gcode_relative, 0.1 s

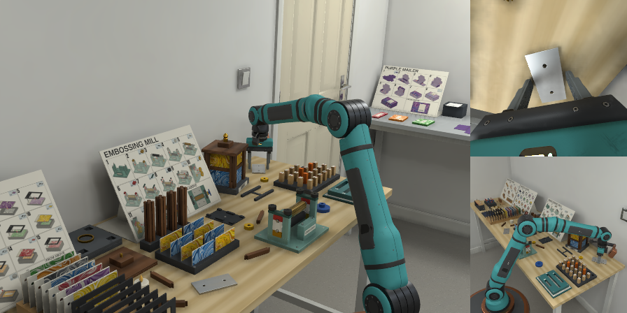R 709 -487 14, 0 1 -100, 92 39 0, 66. Base. Camera -57 1508 756, 38 -87 -31, -91 -41 2

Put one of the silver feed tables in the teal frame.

G91 G1 X0.0 Y0.0 Z0.0 A-0.1 B-0.1 C-0.2 S26.0
